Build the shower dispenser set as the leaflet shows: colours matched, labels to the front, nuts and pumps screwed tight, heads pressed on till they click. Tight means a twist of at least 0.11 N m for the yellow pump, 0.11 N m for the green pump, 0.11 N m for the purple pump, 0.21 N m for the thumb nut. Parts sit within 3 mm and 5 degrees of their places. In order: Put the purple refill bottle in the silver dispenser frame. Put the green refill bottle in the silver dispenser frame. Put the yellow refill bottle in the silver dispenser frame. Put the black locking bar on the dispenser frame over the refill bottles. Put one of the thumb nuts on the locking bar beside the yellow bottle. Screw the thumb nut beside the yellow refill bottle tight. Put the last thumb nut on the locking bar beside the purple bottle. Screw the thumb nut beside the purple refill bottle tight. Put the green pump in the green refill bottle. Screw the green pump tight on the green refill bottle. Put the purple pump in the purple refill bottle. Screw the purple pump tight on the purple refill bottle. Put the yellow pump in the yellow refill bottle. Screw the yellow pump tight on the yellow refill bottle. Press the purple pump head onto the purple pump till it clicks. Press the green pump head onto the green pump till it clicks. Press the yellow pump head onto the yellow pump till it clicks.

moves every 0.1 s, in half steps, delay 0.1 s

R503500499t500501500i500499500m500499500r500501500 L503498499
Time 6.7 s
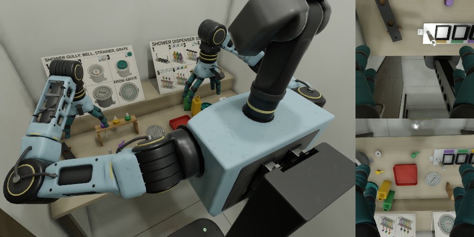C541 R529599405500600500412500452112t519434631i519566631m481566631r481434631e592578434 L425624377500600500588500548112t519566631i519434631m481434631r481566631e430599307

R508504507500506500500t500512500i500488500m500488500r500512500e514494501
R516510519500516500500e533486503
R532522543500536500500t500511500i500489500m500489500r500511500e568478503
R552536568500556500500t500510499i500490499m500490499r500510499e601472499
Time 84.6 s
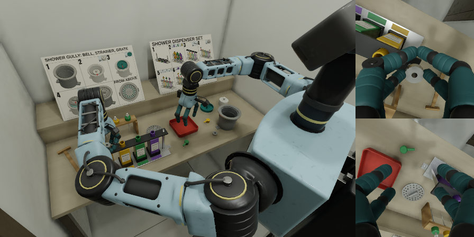C541 R518638413500600500447500415058t519463631i519537631m481537631r481463631e591583437 L442648375512599491443500418000t519509629i519497628m481481630r481519631e466598308

hold
hold
hold
hold
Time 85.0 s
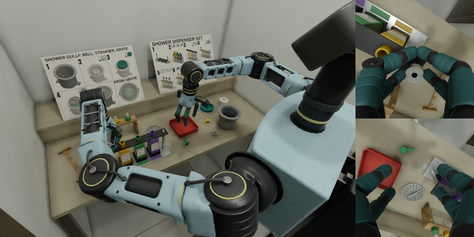C541 R518638413500600500447500415058t519463631i519537631m481537631r481463631e591583437 L443649376512599493448500414000t519509629i519497628m481481630r481519631e467598310

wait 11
L503500499
L503502499501500498500
L503506499
L503510499
L503512499
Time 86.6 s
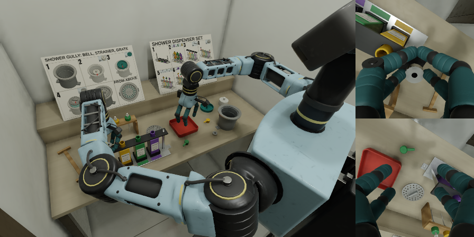C541 R518638413500600500447500415058t519463631i519537631m481537631r481463631e591583437 L443650376512599493448500414000t519509629i519497628m481481630r481519631e467599310

L503514499
L503514499
L503514497
L503512497
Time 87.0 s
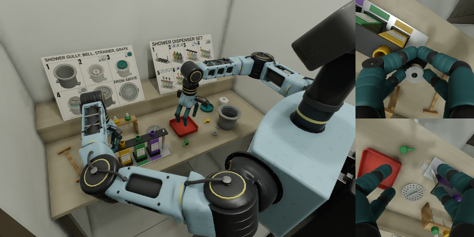C541 R518638413500600500447500415058t519463631i519537631m481537631r481463631e591583437 L443652377513599493448500414000t519509629i519497628m481481630r481519631e467599310

L503508497
hold
hold
hold
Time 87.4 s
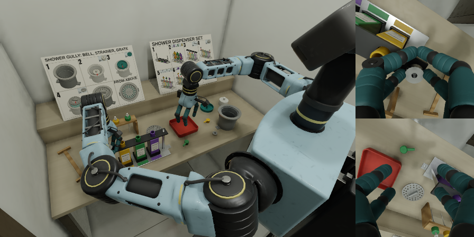C541 R518638413500600500447500415058t519463631i519537631m481537631r481463631e591583437 L443654377512599493448500414000t519509629i519497628m481480630r481519631e468600310

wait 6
L499500493500544500500
L494500489500590500500
L488500487500626500500
L485500488500642500500
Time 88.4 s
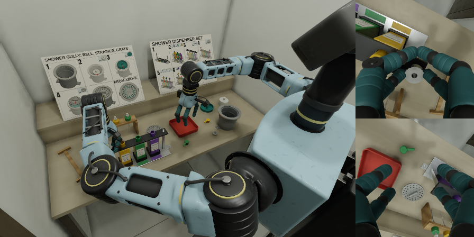C541 R518638413500600500447500415058t519463631i519537631m481537631r481463631e591583437 L442654376511599491434500425000t519509629i519497628m481480630r481519630e468600310

L482500491500648500500
L481500494500650500500e496482500
L481500499499650502500
L482498502499650502500
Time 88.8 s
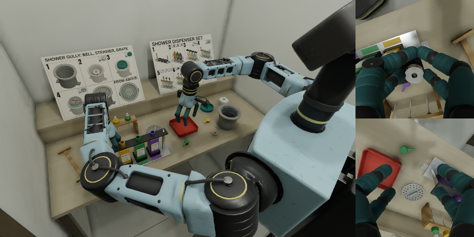C541 R518638413500600500447500415058t519463631i519537631m481537631r481463631e591583437 L439654375502599486400501491000t519509629i519497628m481481630r481519630e467598311

L483500506499650502500
L486500509500644500500
L490500509500606500500
L496500505500564500500
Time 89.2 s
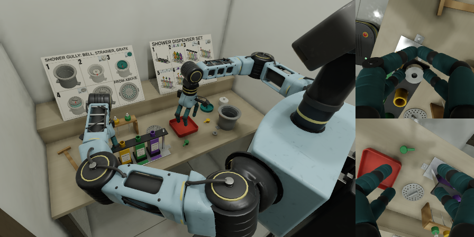C541 R518638413500600500447500415058t519463631i519537631m481537631r481463631e591583437 L436654376491599489424500565000t519509629i519497628m481481630r481519630e466596309

hold
hold
hold
hold
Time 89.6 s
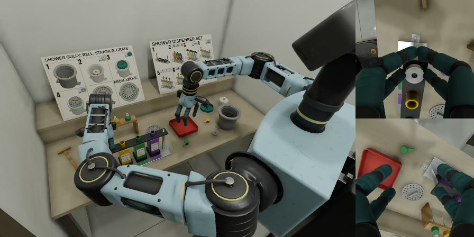C541 R518638413500600500447500415058t519463631i519537631m481537631r481463631e591583437 L435654377489599492444500583000t519509629i519497628m481481630r481519630e466596308

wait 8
L501498498
L503498499t500502501i500497500m500508498r500493498
L506498500503500499500t500510502i500487502m500501500r500500499
L511500504504500495500t500514502i500480503m500496501r500505501
L515502506508500490500m500495500
L516502509510500487500r500505500
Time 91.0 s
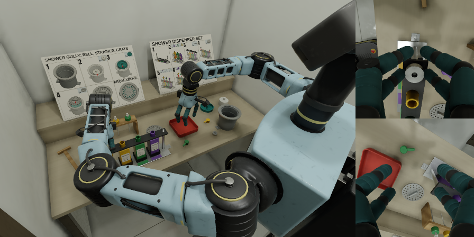C541 R518638413500600500447500415058t519463631i519537631m481537631r481463631e591583437 L435654377490599493445500583013t519517631i519487630m481479631r481521631e466596307

L516500509510500485500t500503500r500502500
L516500509510500485500m500499500
L513500505
Li500499500
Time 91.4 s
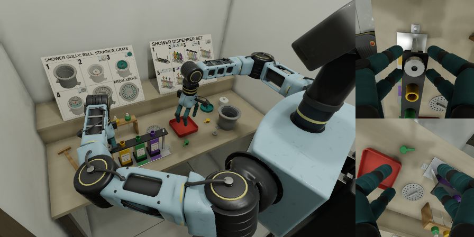C541 R518638413500600500447500415058t519463631i519537631m481537631r481463631e591583437 L438654378497600498445500583031t519524631i519477631m481475631r481524631e466597307

hold
hold
hold
Lt500490500i500505500m500510500r500490500
L503496499500492500500
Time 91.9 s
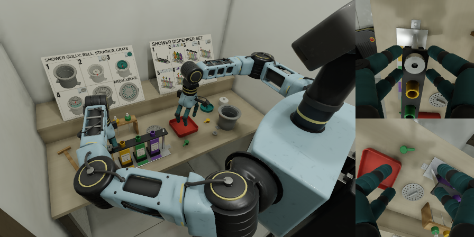C541 R518638413500600500447500415058t519463631i519537631m481537631r481463631e591583437 L439654379500600500445500583032t519524631i519476631m481475631r481524631e466597307

L503496499500450500500t500495500i500505500m500505500r500495500
L503496499500402500500t500497500i500505500m500504500r500496500e502500505
L503498499500364500500i500502499
L503500499500344500500t500495499i500506498m500507498r500493498
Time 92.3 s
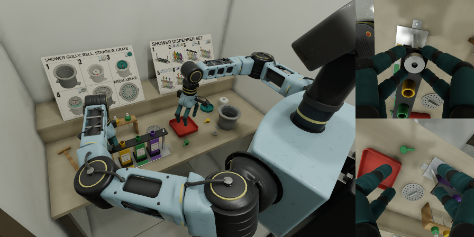C541 R518638413500600500447500415058t519463631i519537631m481537631r481463631e591583437 L439654379500600500429500571019t519516631i519481631m481483631r481517631e466597307

L503500499500336500500t500498499i500503499m500502499r500498499
L503500499500334500500t500496499i500508498m500507498r500493498
L503500499500332500500t500502501i500500501m500498501r500502501
L503500499500332500500t500502501e504506506
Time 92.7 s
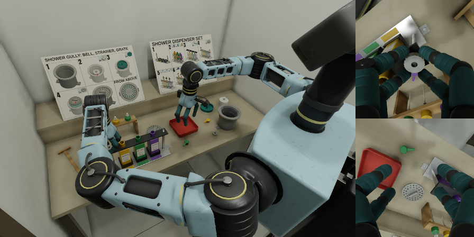C541 R518638413500600500447500415058t519463631i519537631m481537631r481463631e591583437 L439654379500600500400500494010t519513630i519486630m481488630r481512630e466599307

L503498497500332500500
L501498496500332500500i500499501
L501498496500332500500
L503500499500332500500
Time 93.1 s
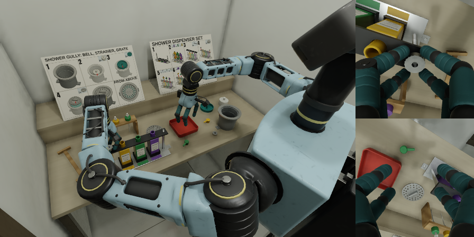C541 R518638413500600500447500415058t519463631i519537631m481537631r481463631e591583437 L439654379501600500433500426012t519514631i519486631m481486631r481514631e467600307

L503500499500332500500
L503500499500332500500e504510506
L503498499500332500500
L503498499499334502500
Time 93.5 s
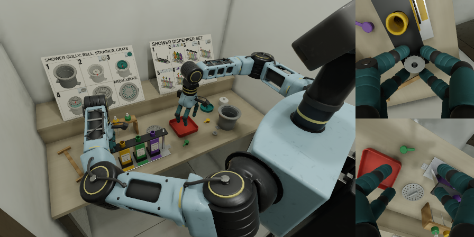C541 R518638413500600500447500415058t519463631i519537631m481537631r481463631e591583437 L439655379501600500516500401013t519514631i519486631m481485631r481514631e468602308

L503498499499334502500
L503500499500332500500
L503500499502332501500
L503500497502332501500e506514507
